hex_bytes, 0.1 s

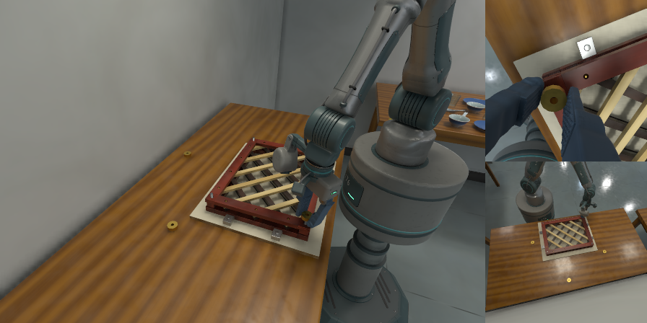R 163 488 496, -5 100 8, -51 -9 85, 28. Base. Camera 576, 1 56 83, 100 -2 0

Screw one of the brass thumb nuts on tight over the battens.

8047FF815800800800CF9800800800
